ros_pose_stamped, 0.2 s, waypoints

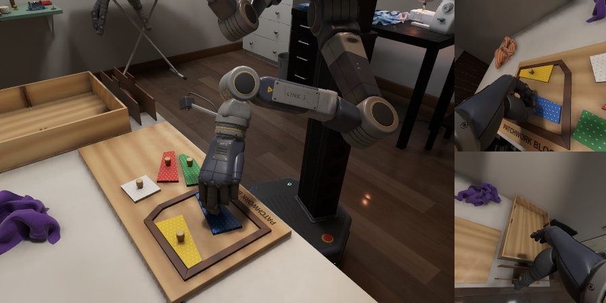R 582 62 289, 0 0 -100, 100 0 0, 96, tips 15 -12 123, 21 106 124, 4 106 125, -13 107 122, -28 104 102. L 463 490 39, 0 0 -100, -56 -83 0, 8, tips 15 -34 125, 24 -58 126, 6 -57 126, -10 -40 66, -21 -39 59. Camera 579 990 506, -23 -80 -56, -96 28 -1
right_pose: {position: {x: 0.5822, y: 0.0621, z: 0.2889}, orientation: {x: 0.707, y: 0.707, z: -0.002, w: 0.000}}
right_gripper: {position: 0.0960}
right_thumb: {thumb_x: 0.0149, thumb_y: -0.0120, thumb_z: 0.1231}
right_index: {index_x: 0.0211, index_y: 0.1056, index_z: 0.1242}
right_middle: {middle_x: 0.0039, middle_y: 0.1063, middle_z: 0.1253}
right_ring: {ring_x: -0.0126, ring_y: 0.1067, ring_z: 0.1216}
right_little: {little_x: -0.0282, little_y: 0.1043, little_z: 0.1022}
left_pose: {position: {x: 0.4631, y: 0.4901, z: 0.0391}, orientation: {x: -0.956, y: 0.294, z: -0.001, w: 0.000}}
left_gripper: {position: 0.0083}
left_thumb: {thumb_x: 0.0147, thumb_y: -0.0342, thumb_z: 0.1251}
left_index: {index_x: 0.0239, index_y: -0.0581, index_z: 0.1261}
left_middle: {middle_x: 0.0059, middle_y: -0.0569, middle_z: 0.1258}
left_ring: {ring_x: -0.0096, ring_y: -0.0401, ring_z: 0.0657}
left_little: {little_x: -0.0213, little_y: -0.0390, little_z: 0.0593}

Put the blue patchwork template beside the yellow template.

right_pose: {position: {x: 0.5822, y: 0.0621, z: 0.2891}, orientation: {x: 0.707, y: 0.707, z: -0.001, w: 0.001}}
left_pose: {position: {x: 0.4626, y: 0.4898, z: 0.0390}, orientation: {x: -0.955, y: 0.297, z: -0.003, w: -0.001}}
left_gripper: {position: 0.0000}
left_thumb: {thumb_x: 0.0148, thumb_y: -0.0398, thumb_z: 0.1244}
left_index: {index_x: 0.0232, index_y: -0.0538, index_z: 0.1255}
left_middle: {middle_x: 0.0059, middle_y: -0.0577, middle_z: 0.1252}
left_ring: {ring_x: -0.0096, ring_y: -0.0401, ring_z: 0.0651}
left_little: {little_x: -0.0213, little_y: -0.0390, little_z: 0.0583}
